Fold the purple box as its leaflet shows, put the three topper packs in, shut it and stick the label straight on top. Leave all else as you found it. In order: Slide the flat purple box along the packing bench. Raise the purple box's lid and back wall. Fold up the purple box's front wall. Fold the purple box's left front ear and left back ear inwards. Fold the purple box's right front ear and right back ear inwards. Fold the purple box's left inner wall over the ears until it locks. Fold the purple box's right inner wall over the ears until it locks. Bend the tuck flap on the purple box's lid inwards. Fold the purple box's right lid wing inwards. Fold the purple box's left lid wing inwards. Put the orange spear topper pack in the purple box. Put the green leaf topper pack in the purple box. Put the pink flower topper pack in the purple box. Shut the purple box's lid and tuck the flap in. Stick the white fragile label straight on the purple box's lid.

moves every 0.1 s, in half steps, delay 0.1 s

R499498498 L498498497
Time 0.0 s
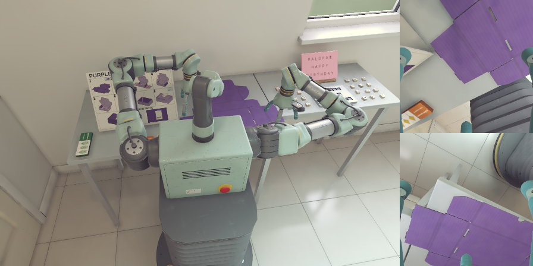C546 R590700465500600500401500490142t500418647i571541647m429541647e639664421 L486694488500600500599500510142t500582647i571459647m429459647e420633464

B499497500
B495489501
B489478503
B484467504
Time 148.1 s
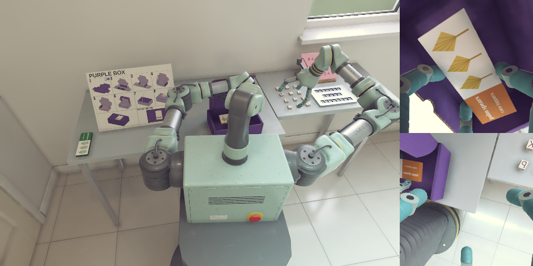C546 R605677482470593523594533489110t500437646i555532647m445532647e652642407 L541717479497599511480489597065t500547646i532481646m469481645e477658447

L496558505
L497546502496500498500
L497538499
L497524499
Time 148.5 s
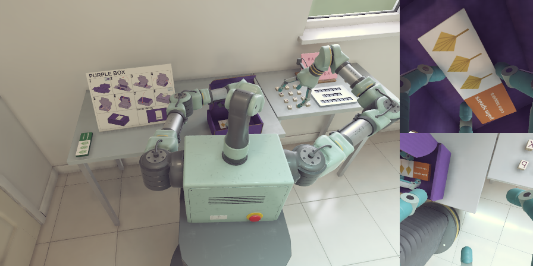C546 R605676481470593523594533490110t500437646i555532647m445532647e652642407 L541725480498600509480491598065t500547646i532481646m469481645e478664446

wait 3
Lt500489498i498505499m502505499
Lt500496500i500502500m500502500
Lt500501500i501500500m499500500
Lt500502500i502499500m498499500
Lt500503500i503499500m497499500
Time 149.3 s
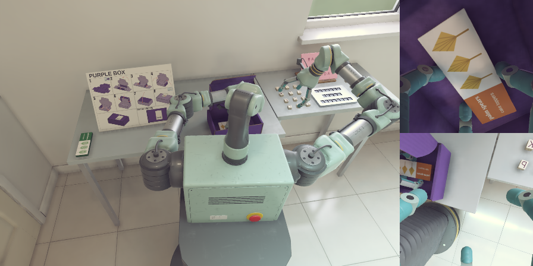C546 R605676482470593523594533489110t500437646i555532647m445532647e652642407 L541726480498600509480491598067t500549647i532480646m468480646e478665446

Lt500503500i505498500m496498500
Lt500512500i516492500m484492500
Lt500516500i520489501m480489501
Lt500511500m482491501
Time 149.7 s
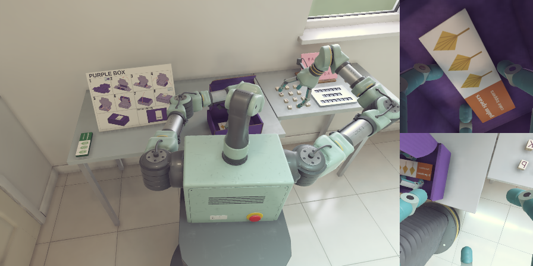C546 R605676482470593523594533489110t500437646i555532647m445532647e652642407 L541726480498600509480491598085t500557647i541476646m460476646e478665446

Lt500503500
Li506497500m494497500
Li503499500
Li501500500m497498500
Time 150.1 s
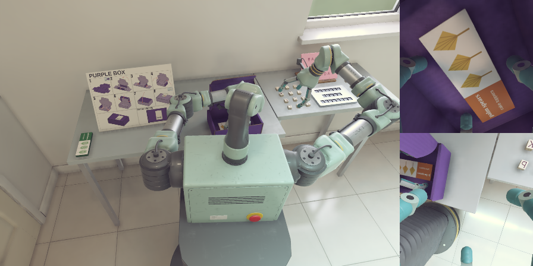C546 R605676482470593523594533489110t500437646i555532647m445532647e652642407 L541726480498600508480491598111t500563647i555468647m445468647e478665446

Lm498499499
L498490497i499500499
L500452496503500501500
L498410494506500501500m501501500
L498380482
L495380463506500501500
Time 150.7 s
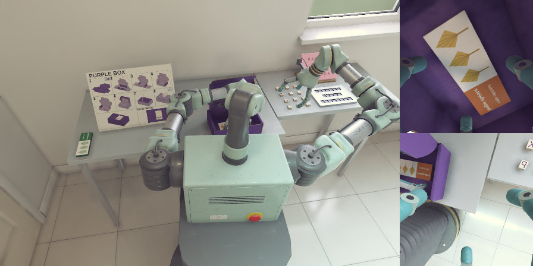C546 R605677482470593523594533489110t500437646i555532647m445532647e652642407 L541718480498599510480490597111t500563647i554468646m444468646e477658447

Re498500504 L487410428e473454506
L473442399m501500500
L445472390
L419486400
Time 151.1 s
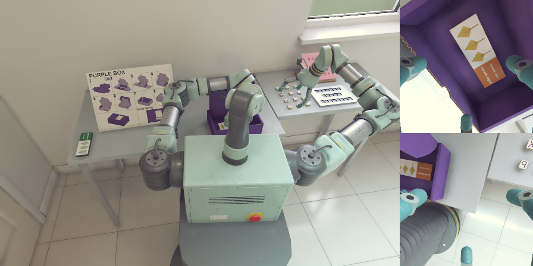C546 R605677481470593523594533489110t500437646i555532647m445532647e652642407 L539704468497599512480487597110t500563647i554468646m445468646e469651448

L392494422
L378500436
L368502450
L366504458
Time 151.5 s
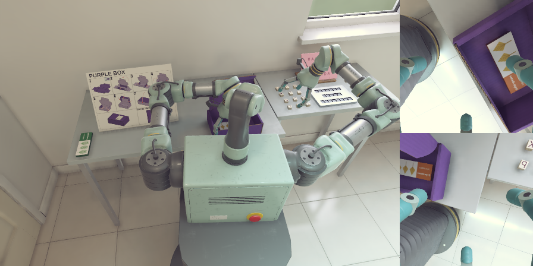C546 R605676482470593523594533490110t500437646i555532647m445532647e652642407 L521703455498599513480487597110t500563647i554468646m445468646e450652446

L364504467498498501500
L364504474497492499500e368516454
L363502484498480497500
L363502494498468497500
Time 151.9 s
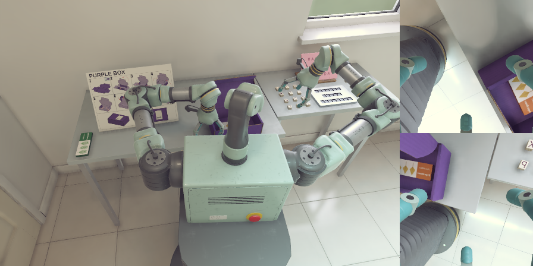C546 R605676481470593523594533489110t500437646i555532647m445532647e652642407 L499704450498599512478488597110t500563647i554468646m445468646e427654439

L360502500498462497500
L360502505498458497500
L360504505497458495500
L362504504497458495500
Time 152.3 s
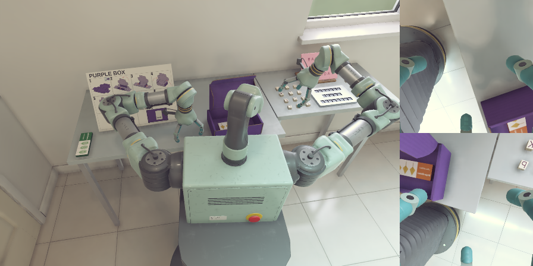C546 R605676482470593523594533490110t500437646i555532647m445532647e652642407 L475704450498599510457490590110t500563647i554468646m445468646e407656426

L362502504498458497500
L362502504498458497500
L362502504498458497500
L362502504498458497500
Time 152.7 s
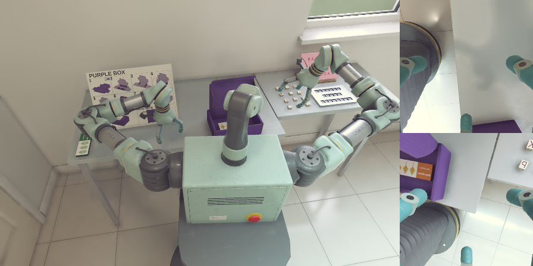C546 R605676481470593523594533490110t500437646i555532647m445532647e652642407 L449705451499600508433493574110t500563647i554468646m445468646e391657409

L362502504496458498500
L362502504498460497500
L362504504496460498500
L362502504499458498500
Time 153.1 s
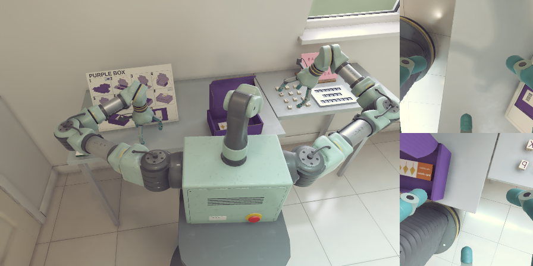C546 R605676481470593523594533489110t500437646i555532647m445532647e652642407 L429706452499600506419496559110t500563647i554468646m445468646e383656394

L362502504497458499500
L362502504497458499500
L362502504497458499500
L363502505499458498500
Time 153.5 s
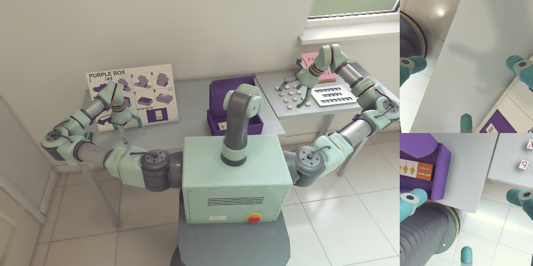C546 R605676481470593523594533489110t500437646i555532647m445532647e651642407 L402707453499600503406498535110t500563647i554468646m445468646e379655385

L363502505499458498500
L363502505497458499500
L363502503497458499500
L363502503498458501500
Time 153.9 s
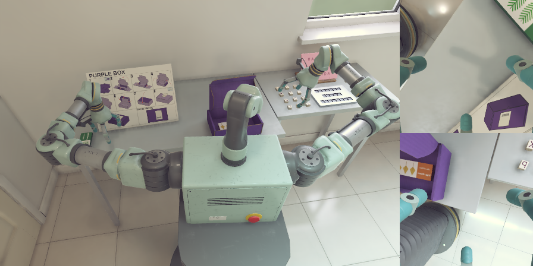C546 R604676481470593523594533489110t500437646i555532647m445532647e651642407 L382708454500600502401500513110t500563647i554468646m445468646e378654383

L365502504498460501500
L372502504497462502500
L408500502498472501500
hold
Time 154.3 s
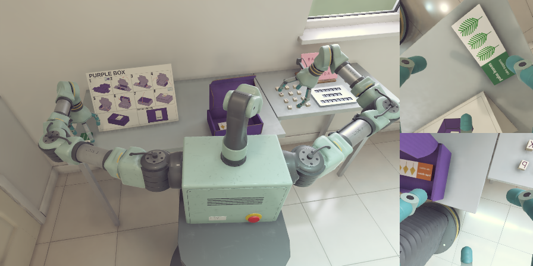C546 R604676482471593523594533489110t500437646i555532647m445532647e651642407 L357709455501600500401501488110t500563647i554468646m445468646e380654388

hold
hold
hold
hold
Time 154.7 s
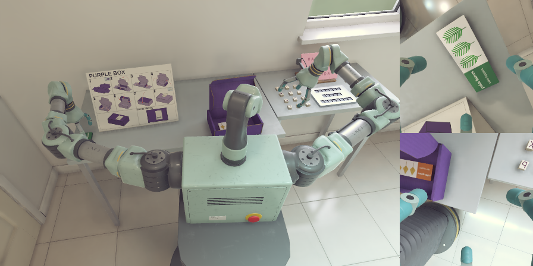C546 R604676481471593523594533490110t500437646i555532647m445532647e652642407 L355709455500600500401500486110t500563647i554468646m445468646e380654389

hold
hold
L504496500
L506496498
hold
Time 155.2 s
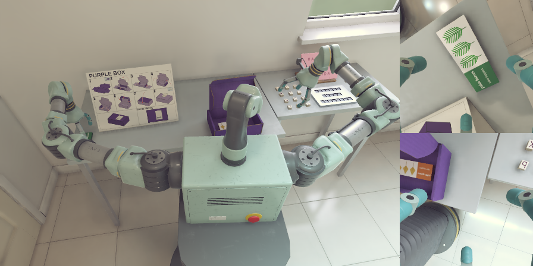C546 R604676481471593523594533489110t500437646i555532647m445532647e651642407 L356708455500600500401500486110t500563647i554468646m445468646e380654389

hold
hold
L502530499t500497500i496503501m504502501
L502560499500498500500t500495500i495503501m505503501
L502582499i495503500m505503500
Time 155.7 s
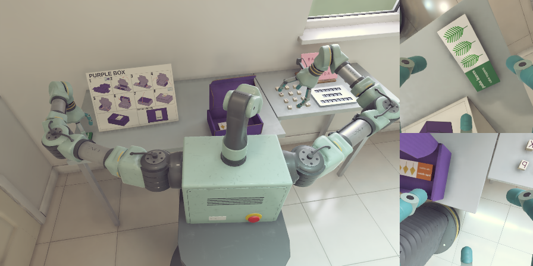C546 R604676481470593523594533489110t500437646i555532647m445532647e651642407 L356711455500600500401500486107t500562647i553469647m446469647e380656389

L501580497t500497500i497502500
L501566497500498500500t500498500
L502554496m501501500
L503532498t500500501i496502500m504502500
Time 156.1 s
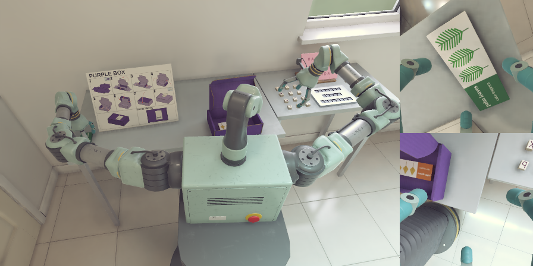C546 R604676482471593523594533489110t500437646i555532647m445532647e651642407 L356724455500600500401500485098t500558647i549472647m451471646e381661389

Lt500496500i492505500m509505500
Lt500499500i498501500m502501500
L501496497i503499500m497499500
Li505497500
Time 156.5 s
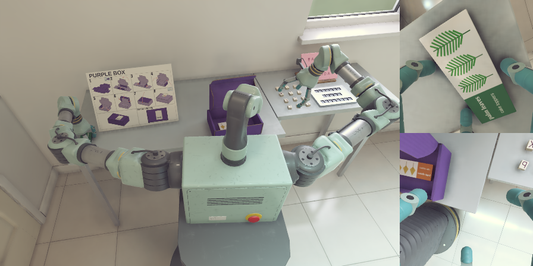C546 R604676481471593523594533490110t500437646i555532647m445532647e651642407 L356728455500600500401500484089t500556647i544474647m456474647e381662389

Lt500497500i496503500m504503500
Lt500488500i490506500m510506500
hold
Lt500489500i490506500m511506500
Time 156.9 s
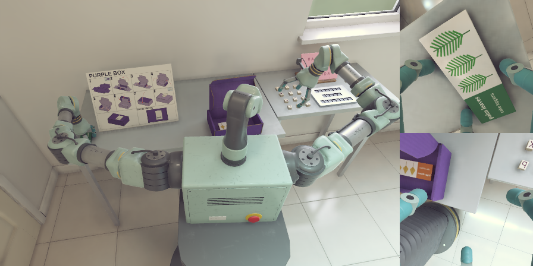C546 R604676481471593523594533489110t500437646i555532647m445532647e651642407 L356727455500600500401500484077t500548647i540477647m460477647e381662389

Lt500496500i494503500m506503500
Lt500497499i496503499m504503499
Lt500492498i493505498m506505498
Lt500489497i491508497m509508497
L502490499t500489498m507507498
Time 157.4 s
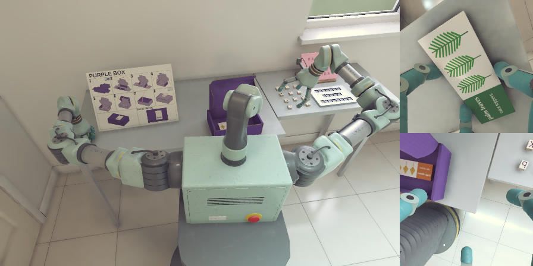C546 R604676481471593523594533489110t500437646i555532647m445532647e651642407 L356727455500600500401500484069t500546647i535478646m465478646e381662389

L506452498500502500500t500486498i492509498m509509498
L515410497500504500500m507509498
L543388496501512502500t500487498i494509498m506509498
L577394493501522502500
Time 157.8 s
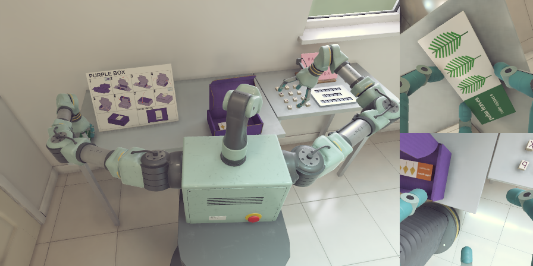C546 R604676482471593523594532489110t500437646i555532647m445532647e651642407 L357719455500600500401500486065t500546646i532480646m468480646e380657388

L610420493502532503500i491507498m508507498
L627438494502536503500
L634456494501540502500
L639464494501540502500i495508498
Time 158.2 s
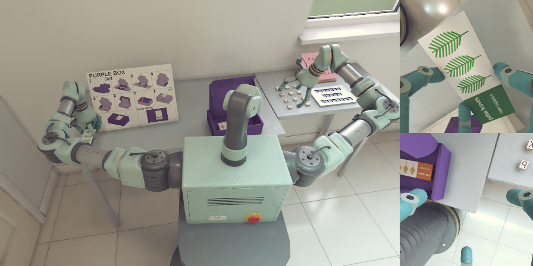C546 R604676481471593523594533489110t500437646i555532647m445532647e651642407 L377705455497600502400497506062t500546646i528479646m471479645e378654383

L640476492501542502500
L643482493501542502500
L642490491501544502500i496509498m504508498e512496537
L643494489503546501500
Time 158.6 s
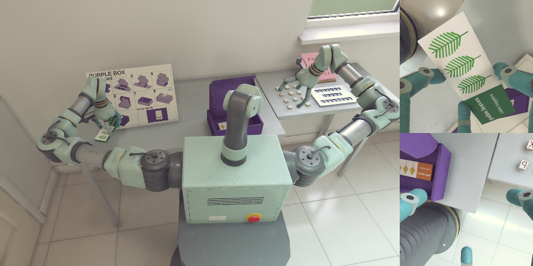C546 R604676481471593523594533489110t500437646i555532647m445532647e651642407 L398702454497600503404496528062t500546646i528479645m471479645e379654386

L642496487503550501500
L642498484503552501500
L642498484501554502500i497509498m503509498
L641498482501554502500
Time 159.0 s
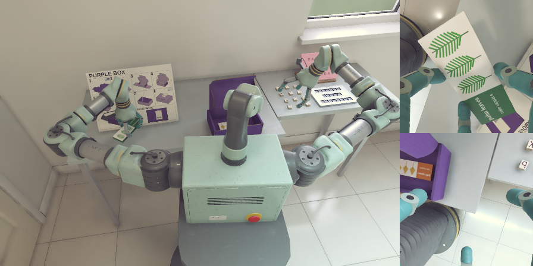C546 R605676481470593523594533489110t500437646i555532647m445532647e652642407 L425702452496600506418494557062t500546646i529480645m471480645e383654395

L641498482501554502500
L640498481504554502500
L639500484504552502500
L641500485504550502500
